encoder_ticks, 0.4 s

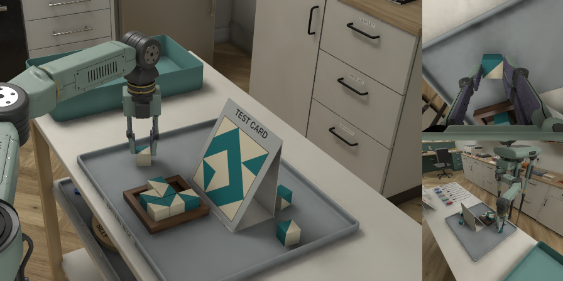R joints -79 99 96 58 79 90 -49, 653 505 55, 0 0 -100, 94 -33 0, 34. Torso joints 620. Base. Camera 224 -618 828, 41 74 -53, 89 -46 4
1152,3179,3139,2707,2946,3073,1487,34,620,0,0,2048

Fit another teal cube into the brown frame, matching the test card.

1147,3201,3121,2714,2937,3098,1584,0,620,0,0,2048
